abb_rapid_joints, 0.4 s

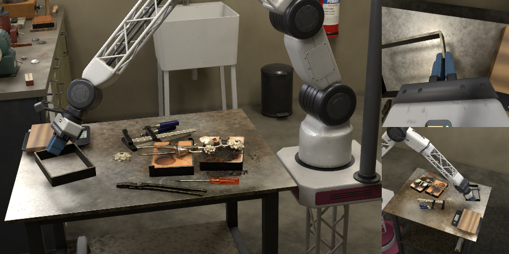R joints -11 23 13 100 34 9 140, 953 191 64, 58 20 -79, 33 -95 0, 5. Camera 768 1829 752, -13 -92 -37, -99 16 -5
MoveAbsJ [-10.6,22.6,12.7,100.0,33.5,8.9,140.1], vmax, fine, tool0;
g_MoveTo 4.6;

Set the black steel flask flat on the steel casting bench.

MoveAbsJ [-10.7,21.9,19.0,95.8,44.2,8.4,129.2], vmax, fine, tool0;
g_MoveTo 0.0;
